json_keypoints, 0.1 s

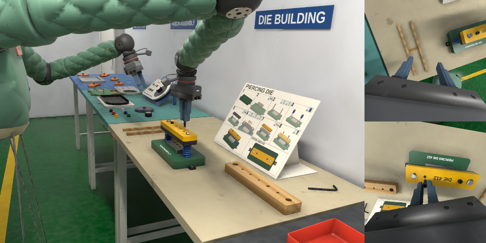R 683 -74 1029, 0 0 -100, -29 96 0, 11. L 660 297 1082, 34 -23 -91, -55 -83 0, 60. Base. Camera 141 -1060 1315, 46 85 -26, 88 -46 4
{"right": {"points": [682.1, -73.8, 1148.5, 687.3, -88.8, 1028.5, 678.0, -58.7, 1028.5]}, "left": {"points": [619.3, 323.7, 1191.3, 637.6, 263.3, 1081.7, 681.6, 330.0, 1081.4]}, "base": [0.0, 0.0, 0.000]}

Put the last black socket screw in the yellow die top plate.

{"right": {"points": [681.5, -73.0, 1142.1, 684.7, -83.0, 1022.1, 678.7, -63.4, 1022.1]}, "left": {"points": [619.3, 323.1, 1191.9, 637.6, 262.7, 1082.3, 681.6, 329.4, 1082.0]}, "base": [0.1, 0.0, 0.000]}
